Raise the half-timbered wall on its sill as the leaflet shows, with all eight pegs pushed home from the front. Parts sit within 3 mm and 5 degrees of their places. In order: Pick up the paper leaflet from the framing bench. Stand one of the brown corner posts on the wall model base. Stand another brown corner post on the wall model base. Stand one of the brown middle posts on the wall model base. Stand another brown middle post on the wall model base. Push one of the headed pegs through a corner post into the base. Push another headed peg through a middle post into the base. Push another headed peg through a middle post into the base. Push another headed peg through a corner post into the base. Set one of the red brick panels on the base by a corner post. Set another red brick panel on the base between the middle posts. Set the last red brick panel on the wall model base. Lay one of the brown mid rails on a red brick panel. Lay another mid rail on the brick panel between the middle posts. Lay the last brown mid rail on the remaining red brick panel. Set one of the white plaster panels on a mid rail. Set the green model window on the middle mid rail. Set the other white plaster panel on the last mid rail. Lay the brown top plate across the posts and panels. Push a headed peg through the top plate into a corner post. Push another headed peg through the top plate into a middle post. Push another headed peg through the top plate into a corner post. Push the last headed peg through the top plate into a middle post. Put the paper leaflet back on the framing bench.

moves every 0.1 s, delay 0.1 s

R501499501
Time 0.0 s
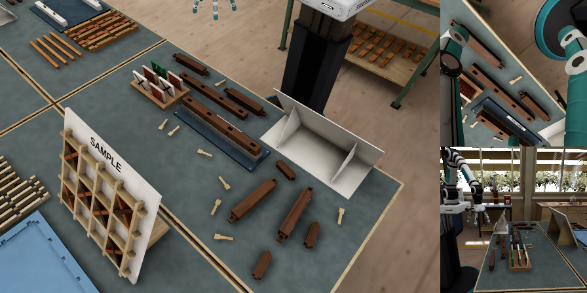C554 R490672568500600500566500425158t500410647i585472647m553573647r447573647l415472647e564540575

R508500493501501499500
R519502481502504498500
R530503470502506498500
R539503462503507497500
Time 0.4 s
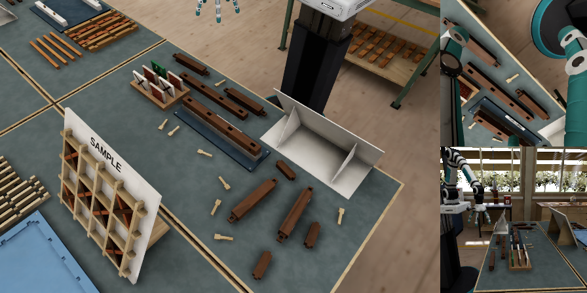C554 R495673563502600502563500423158t500410647i585472647m553573647r447573647l415472647e565539574

R543503459503508497500
R544504458503509497500
R544504459503509498500
R544503460503508498500
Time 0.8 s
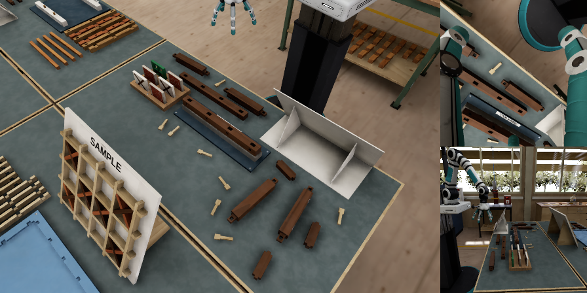C554 R513675544506600507553503415158t500410647i585472647m553573647r447573647l415472647e572537568

R544503460502508498500
R545503461502509499500
R546502461502509500500
R546502462501508500500
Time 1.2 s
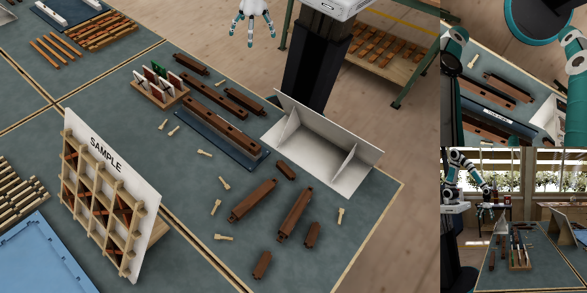C554 R533676527508599511542507409158t500410647i585472647m553573647r447573647l415472647e578536562

R546502462500508500500
R547502463500508500500
R548501464500509501500
R548501464500509501500
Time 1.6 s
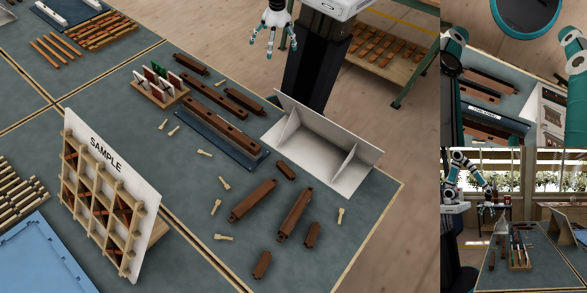C554 R553677510507599512530509405158t500410647i585472647m553573647r447573647l415472647e584536556

R548501465499508501500
R548500465499508501500
R549500466498509502500
R550500467498509502500
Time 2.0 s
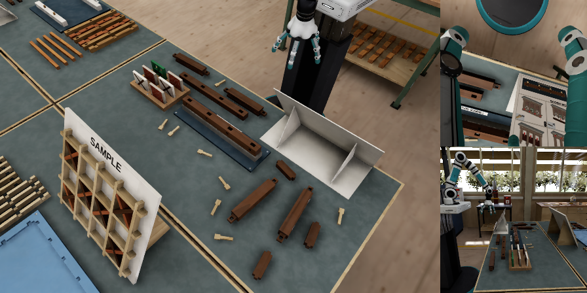C554 R574678494505599512518511402158t500410647i585472647m553573647r447573647l415472647e591537549

R550499467497508502500
R550499467497508502500
R550499468496509501500
R551499468495509501500
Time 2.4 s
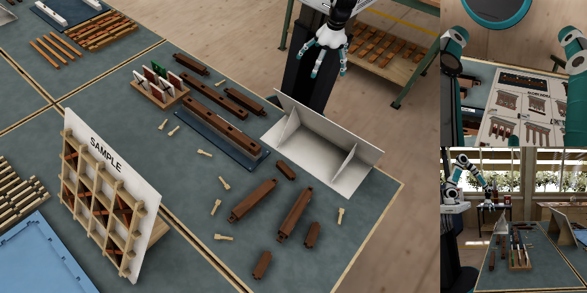C554 R596678479502600508504508400158t500410647i585472647m553573647r447573647l415472647e598539543

R548499470495508502500
R545499473496507502500
R537499479496506501500
R527498484496505500500
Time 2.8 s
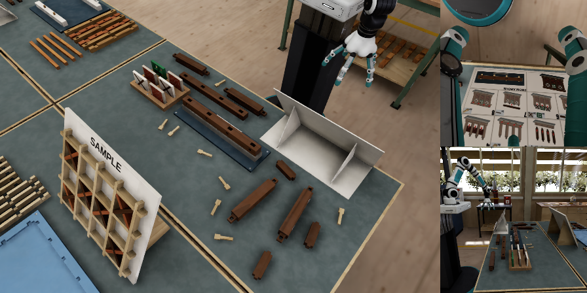C554 R617678466499600502492502400158t500410647i585472647m553573647r447573647l415472647e607543536

R518498490497503500500
R512499494
R506500497499501500500
R502499499
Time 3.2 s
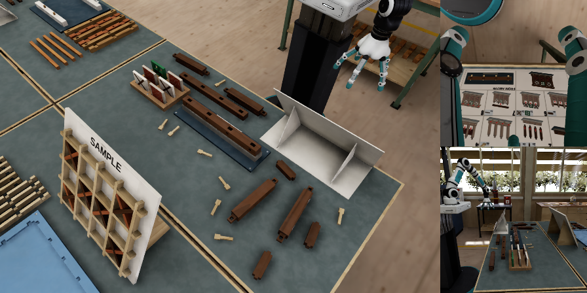C554 R624678461498600499488499401158t500410647i585472647m553573647r447573647l415472647e611544534

hold
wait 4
R499498502
hold
hold
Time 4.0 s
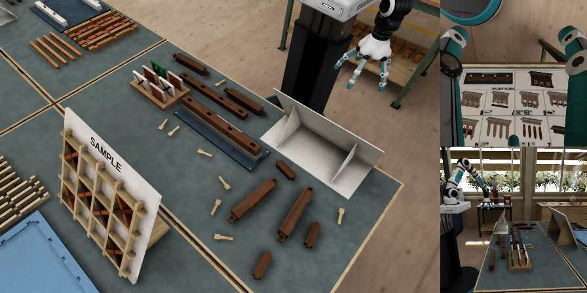C554 R624678461498600499488498401158t500410647i585472647m553573647r447573647l415472647e611544534

hold
R500491502
R500483502
R500482502
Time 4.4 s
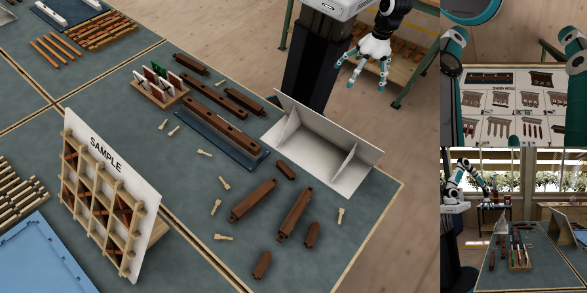C554 R624676461498600499488498401158t500410647i585472647m553573647r447573647l415472647e610544535

R500485501
R500491501
R499496501
hold
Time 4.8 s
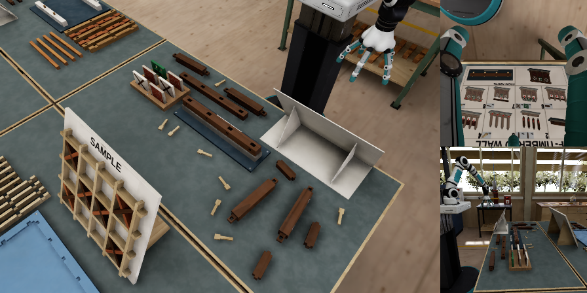C554 R624670461498600498488498401158t500410647i585472647m553573647r447573647l415472647e610542539

hold
R500499501
Ri505499498l495499498
Ri513496493l487496493
Ri519494489l481494489
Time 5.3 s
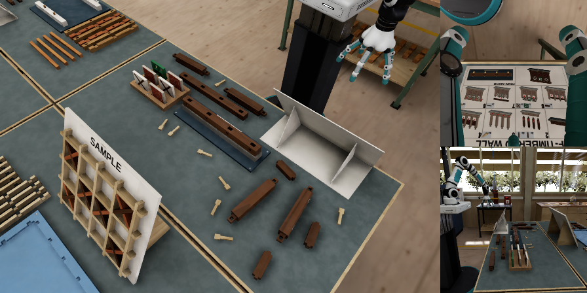C554 R624670461498600499488498401158t500410647i588472646m553573647r447573647l412472646e610542539

Ri518494489l482494489
Ri512496491l488496491
Ri510497492l490497492
Ri505498496l495498496
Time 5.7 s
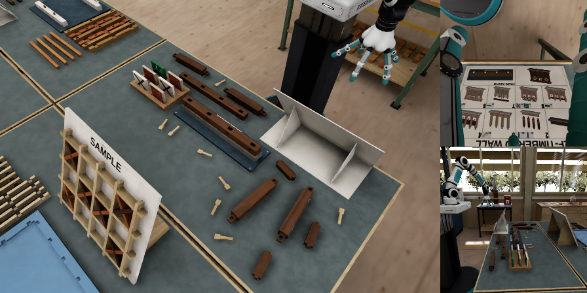C554 R624670461498600499488498401158t500410647i608465634m553573647r447573647l392465634e610542539

Ri504499496l496499496
Rt500501500i502499498m500501499r500501499l498499498
Rt500504501m493490504r507490504
Rt500520506m492489504r508489504
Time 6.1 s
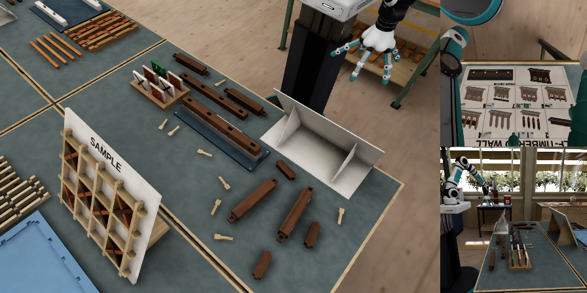C554 R624670461498600499488498401158t500411647i612464630m553573646r447573646l388464630e610542539

Rt500520506m492489504r508489504
Rt500520505m492489503r508489503
Rt500521502m492489502r508489502
Rt500520502m492489502r508489502
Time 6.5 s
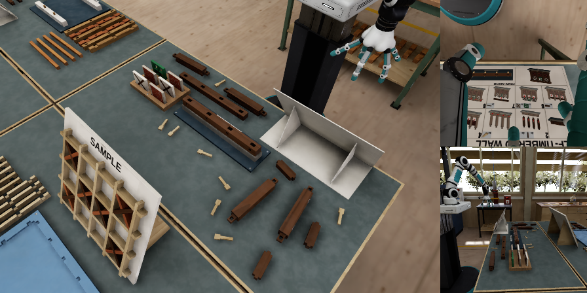C554 R624670461498600499488498401125t500434653i612463630m543559651r457559651l388463630e610542539

Rt500516500m492489501r508489501
Rt500511499m492489501r508489501
Rt500507498m492489500r508489500
Rt500508497m492489499r508489499
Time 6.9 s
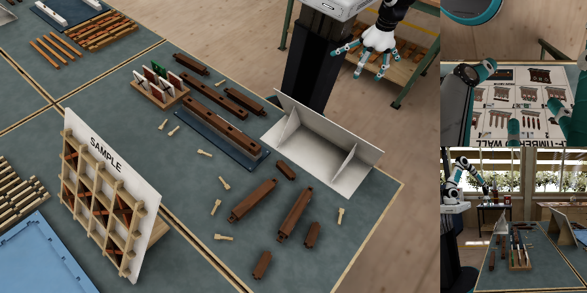C554 R624670461498600499488498401090t500454653i612463630m533545653r467545653l388463630e610542539

Rt500509497m492489499r508489499
Rt500509496m492489498r508489498
Rt500509496m493490498r507490498 B501500500
Rm495493498r505493498 B507501503
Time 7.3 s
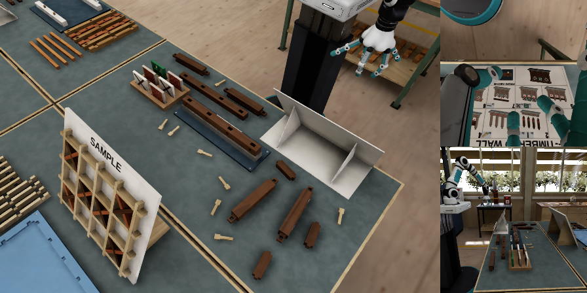C554 R624670461498600499488498401061t500465649i612463630m523532651r477532651l388463630e610542539

Rt500503498m496495498r504495498 B517503508
Rm497496498r503496498 B529506513
Rm498497498r502497498 B538508516
Rm498497498r502497498 B543509519
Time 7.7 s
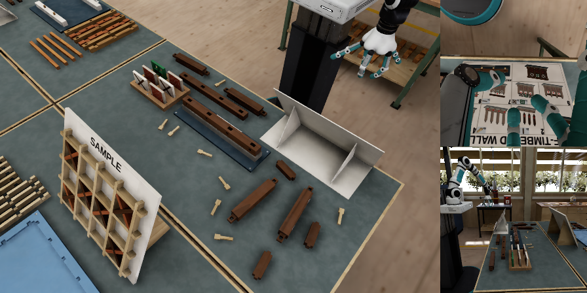C554 R623670455498600498491498400047t500469647i612463630m519526649r481526649l388463630e607542533

Rm498498498r502498498 B544509520
B541508518
B535507515
B525505511
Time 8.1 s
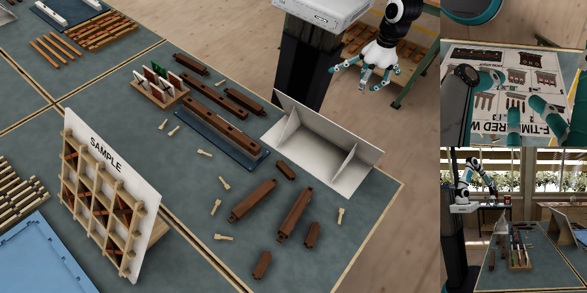C554 R618670439498600499496498400043t500469647i612463630m517523647r483523647l388463630e598542517

B513502506
hold
hold
hold
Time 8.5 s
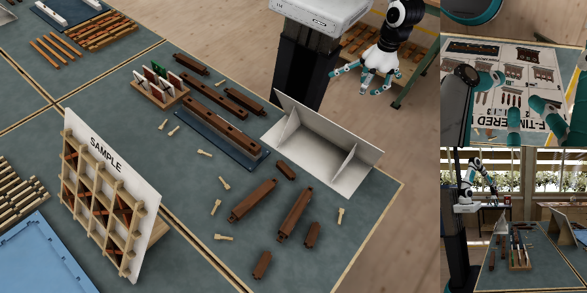C554 R618670436498600498498498400042t500469647i612463630m516523647r484523647l388463630e596541512

hold
hold
hold
hold
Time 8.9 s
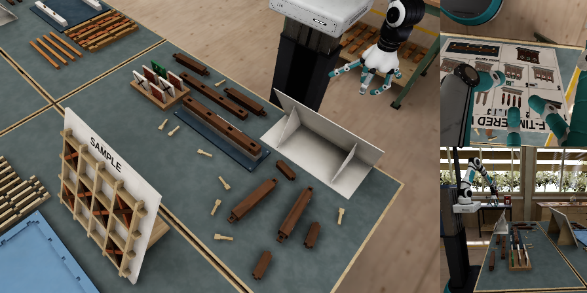C554 R618670436498600498498498400042t500469647i612463630m516523647r484523647l388463630e596542512

R498499500500501500500i501500499m500499500r500499500l499500499
R487501493503507499500t500501500
R473504484507513498500t500504498i499500500m498496498r502496498l501500500
R461507476510519497500t500501500i500500499m500500499r500500499l500500499
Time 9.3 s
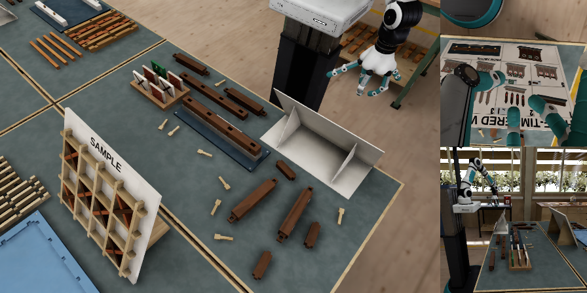C554 R614671433499600502490502400041t500470646i613463629m516523647r484522647l387463629e595542510

R454508471511523496500t500501500i501500500m499499500r501499500l499500500
R451508471511523495500t500505499i499501502m497497499r503497499l501501502
R452507473510522495500t500510496i497501503m494492497r506493497l503501503
R456506477508521496500t500500501i500499500m501502501r499502501l500499500
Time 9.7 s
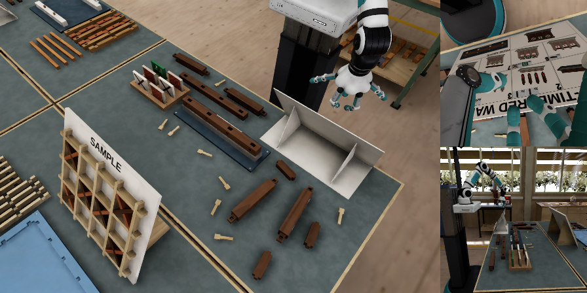C554 R594674421509598517459520411034t500474645i612464630m514520645r486520645l388464630e587551495

R463505481507519496500t500496502i501499499l499499499
R475505489506516496500
R486506496506513497500
R496506501504508499500m501501500r499501500
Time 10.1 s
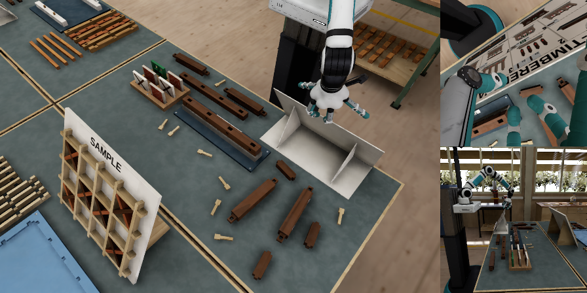C554 R580677414521595524439532428038t500473646i613463629m516522647r484522647l387463629e577561485

R501506503501503500500
R502503504
hold
R500499501
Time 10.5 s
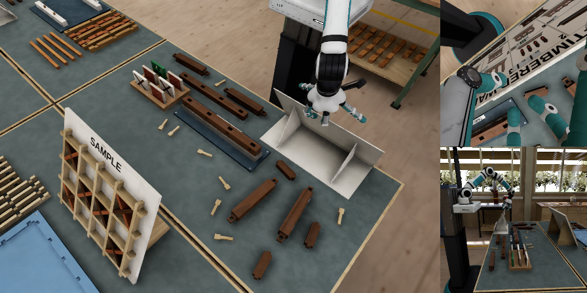C554 R580679415523594525436534432040t500472647i613463629m516523647r484523647l387463629e576563483

R500499501
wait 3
R501499502
hold
hold
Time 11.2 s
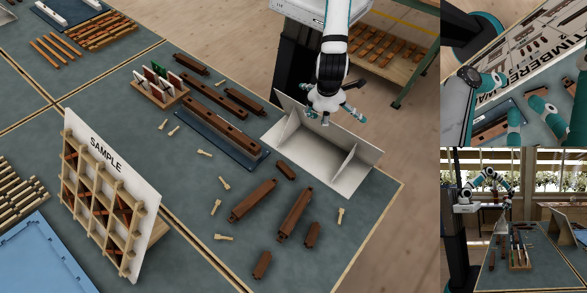C554 R581679415523594525436534432040t500472647i613463629m516523647r484523647l387463629e576563483

hold
R502505502
R505512503499500499500
R507515505
R506514507
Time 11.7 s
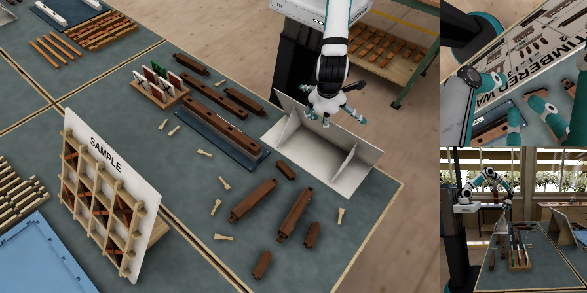C554 R582682415524594525436534431040t500472647i613463629m516523647r484523647l387463629e576564482

R505511507
R503507505
R501503503
hold
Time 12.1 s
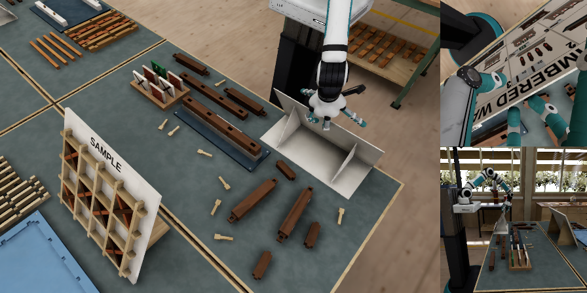C554 R584687417524594524436534431040t500472647i613463629m516523647r484523647l387463629e577565481

hold
Rt500502500m499499500r501499500
Rt500505500m497496500r503496500
hold
Rt500505500m497496500r503496500
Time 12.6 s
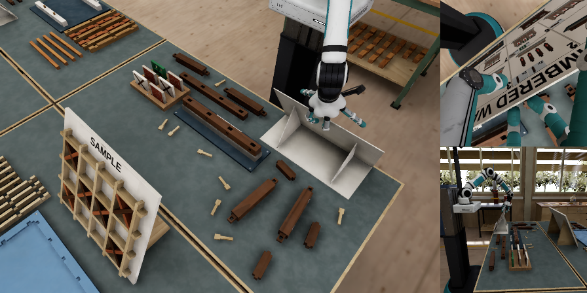C554 R584688417524594524436534431035t500475647i613463629m515521647r485521647l387463629e577565481

Rt500505500m497496500r503496500
Rt500505500m497496500r503496500
Rt500505500m497496500r503496500
Rt500505500m497495500r503495500
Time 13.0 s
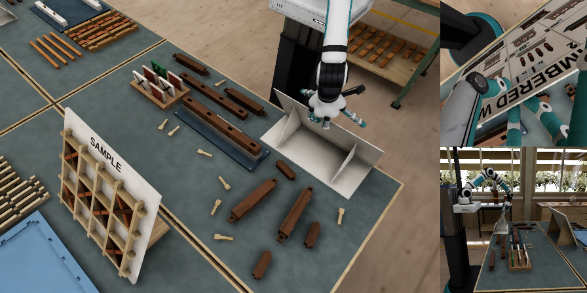C554 R584688417524594524436534431023t500481647i613463629m512516647r489516647l387463629e577565481

Rt500505500m497495500r503495500
Rt500505500m497495500r503495500
Rt500505500m497495500r503495500
Rt500505500m496495500r504495500
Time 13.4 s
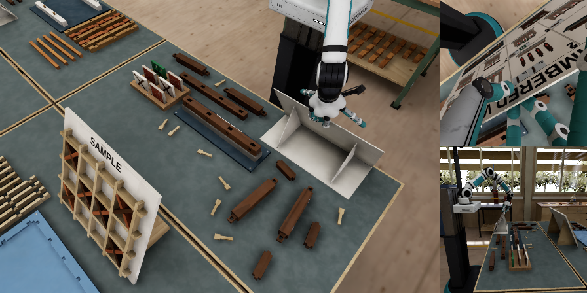C554 R584688417524594524436534431011t500487647i613463629m508511647r492511647l387463629e577565481

Rt500505500m496495499r504495499
Rt500505500m499499499r505493501
Rt500503498m496496497r506493500
Rt500511492i498501502m492490492r508490491l502501502
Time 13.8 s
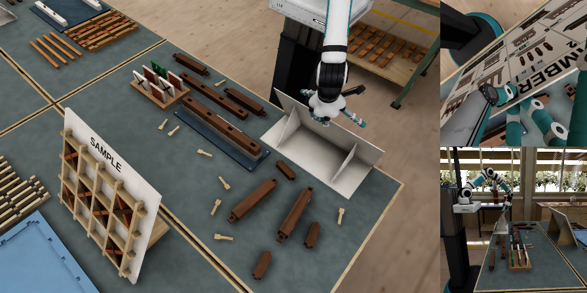C554 R584688417524594524436534431004t500492647i613463629m507509648r494508650l387463629e577565481

Rt500517487i495502505m488484488r512484483l505502505
Rt500520485i493503506m487483486r513483482l507503506
R502497503t500518487i493502506l507502506
R509492511i494502505r513483485l506502505
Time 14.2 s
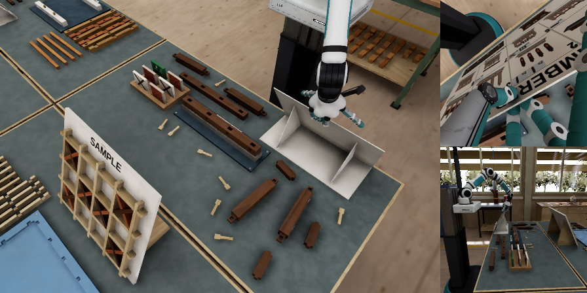C554 R584688417524594524436534431000t500494645i607465634m506507646r494507648l393465634e577565481

R517486519i494502505l506502505
R520476522500497500500
R518469519500494500500
R515472513500490500500
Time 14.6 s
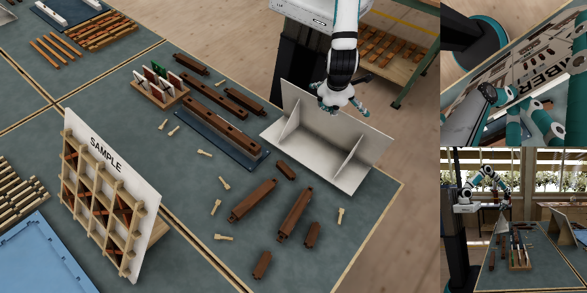C554 R591681424523594525438534429000t500494645i601467639m506507646r494507647l399467639e580559487

R512481508501487500500
R510488505501485500500
R509491503500484500500
R509494504500484500500
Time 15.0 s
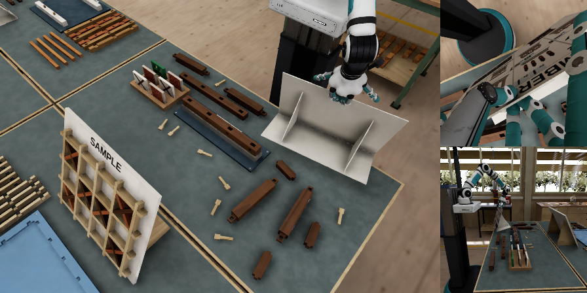C554 R596674427517594529453534418000t500493645i600467640m506506646r494507647l400467640e584554491

R509496504500485500500
R508497503500485500500
R508497503501485500500
R508497503501484500500
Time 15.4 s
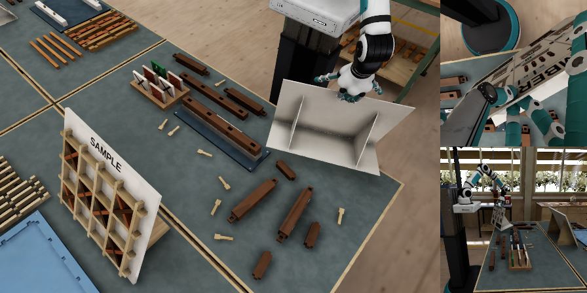C554 R600673428510594532474534410000t500493645i600467640m506506646r494507647l400467640e587555491

R508497503500484500500
R508497503500485500500
R508497503500485499500
R507498503500485500500
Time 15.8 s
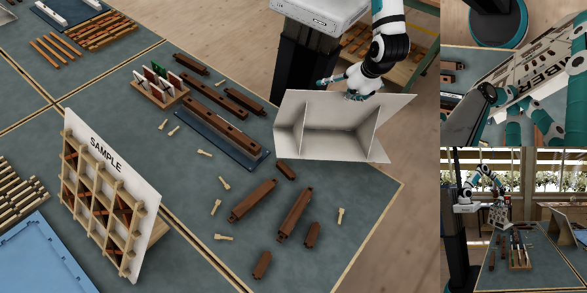C554 R603672428502594534496534406000t500493645i600467640m506506646r494507647l400467640e591555491

R508498503500485500500
R508497503500485500500
R508497504500485500500m488484488r512483486
R508497503500484500500
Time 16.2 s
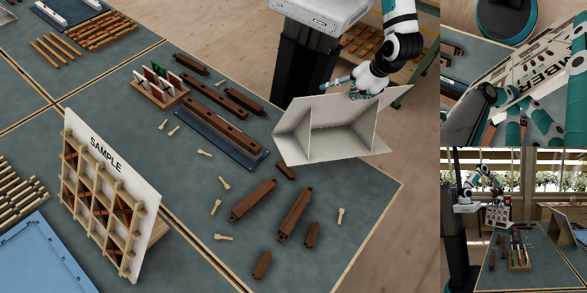C554 R607672429494594534518534408000t500493645i600467640m506506646r494507647l400467640e594555491

R508497503500484500500
R508497503500485500500
R508497503500485500500
R508497503499485500500
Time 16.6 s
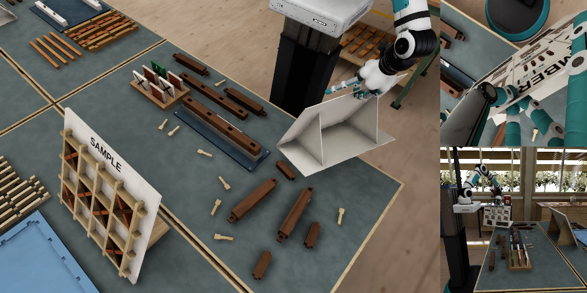C554 R610671430487594531539534415000t500493646i600467640m506506646r494506647l400467640e598555492

R508497503499485500500
R507497503500484500500
R507497503500484500500
R506497502500485500500
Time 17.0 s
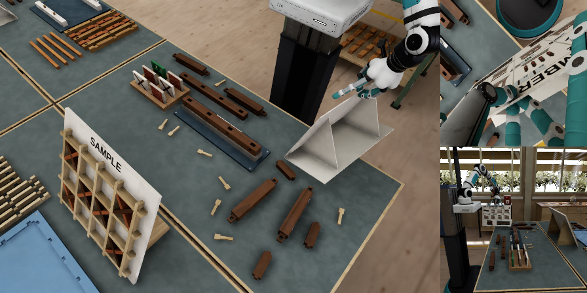C554 R613671430480594527559534426000t500493646i600467640m505506646r494506647l400467640e601554494

R505498502500485500500
R504498501500485501500
R504497500500485501500
R504497499500485500500
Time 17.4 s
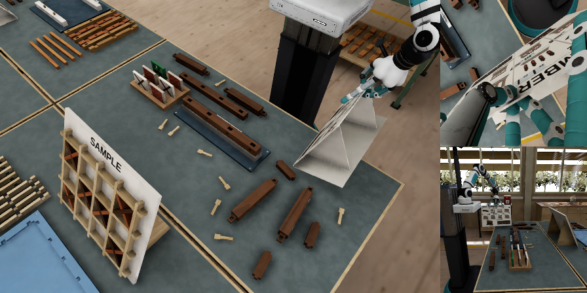C554 R615670430473594521574534442000t500493646i600467640m505506646r494506647l400467640e603553496

R503498499500484500500
R502498498499484500500
R502498497499485500500
R502498496500485500500
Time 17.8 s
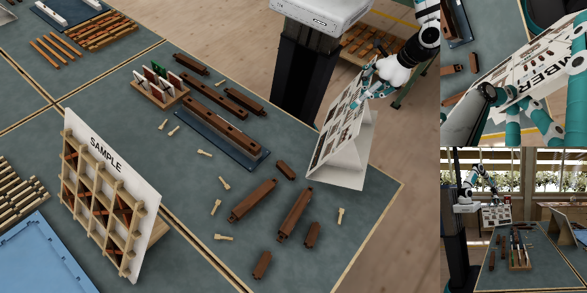C554 R616670428469594514586534461000t500493646i600467640m505506646r494506647l400467640e605553497

R502499495500485500500
R503499494500485500500
R503499494499485500500t499518488m489483487r511483487
R503499494499485500500
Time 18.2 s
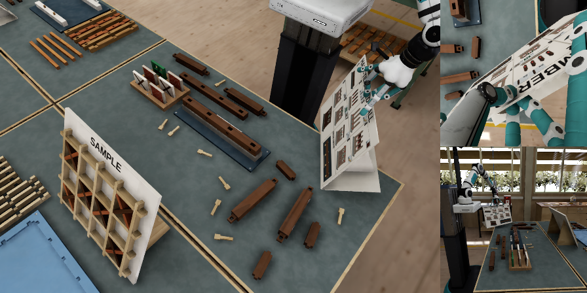C554 R617670425467594507592534482000t500493646i600467640m505506646r494506647l400467640e606553498

R502499493500484500500t499519487
R503499493500484500500
R503500493499485500500
R503499493499485501500
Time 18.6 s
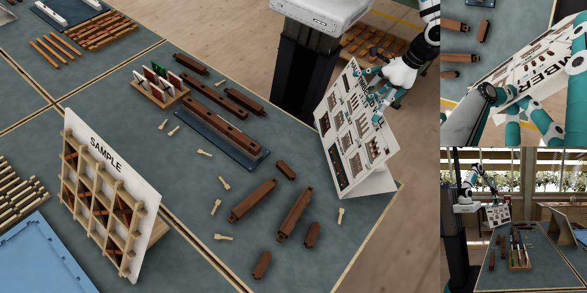C554 R619671421466594499594534504000t500493646i600467640m506506646r494506647l400467640e606552498

R503499492500485501500t499519487
R503500492500484500500t499519487
R503500492499484500500t499519487
R503499492499485500500t499519487
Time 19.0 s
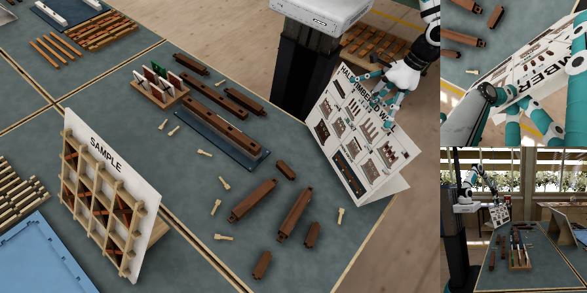C554 R620672417467594491590534526000t500493646i600467640m506506646r494506647l400467640e607553498

R503499493500485500500t499519487
R503500492500485500500t499519487
R503501492499485500500t498519487
R503502492499485500500t498519487
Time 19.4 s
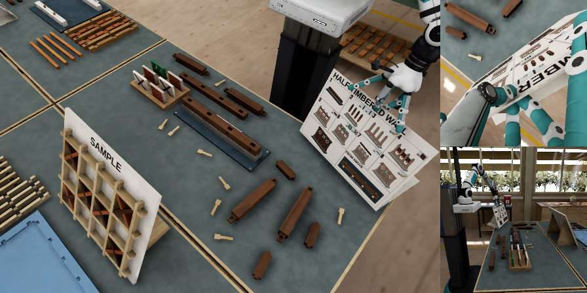C554 R622672412470594483582534546000t500493646i600467640m506506646r494506647l400467640e607553498

R503503492500484500500t498519487
R502504492500485500500t498519487r511484487
R502503493499486500500t498519487
R502504496499490500500t498519487
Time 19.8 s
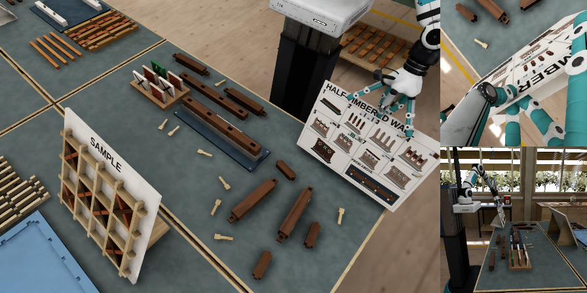C554 R623675408475594477569534564000t500493646i600467640m506506646r494506647l400467640e607553497

R501505499t498519487
R500503501500499500500t498519487
Rt498519487
Rt498519487
